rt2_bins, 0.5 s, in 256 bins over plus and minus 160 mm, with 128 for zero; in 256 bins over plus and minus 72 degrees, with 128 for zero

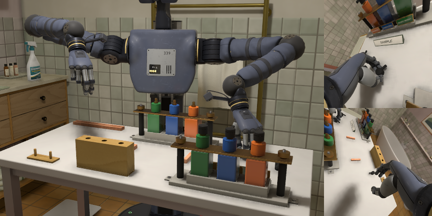R 471 -211 1043, 0 0 -100, 86 51 0, 39, tips 15 20 124, 24 73 125, 6 74 126, -10 41 66, -22 39 60. L 538 320 867, 0 0 -100, -90 -44 0, 17, tips 15 -32 123, 23 -65 125, 6 -63 124, -10 -40 65, -21 -39 59. Base. Camera 1655 211 1277, -96 -13 -24, -13 99 0

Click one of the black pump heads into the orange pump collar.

0 128 128 128 128 128 128 152 128 128 128 128 128 128 128 128 128 128 128 128 128 128 128 128 127 141 128 128 127 255 128 126 127 127 132 127 127 131 128 128 128 125 129 128 125 128 128 128
